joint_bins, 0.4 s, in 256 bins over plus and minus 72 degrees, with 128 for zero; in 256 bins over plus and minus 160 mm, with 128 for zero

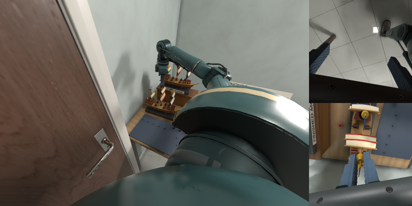R joints 55 72 -38 79 -104 106 -37, 433 -541 280, -2 -1 -100, -60 80 1, 13. L joints 81 132 -135 136 51 -53 15, 76 426 76, -1 1 -100, -1 -100 -1, 110. Torso joints 486. Base. Head -49 41. Camera 84 -63 622, 49 -57 -66, -75 -66 0

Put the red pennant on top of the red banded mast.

128 128 128 128 128 127 128 22 128 128 128 128 128 128 128 255 128 128 128 128 128 128
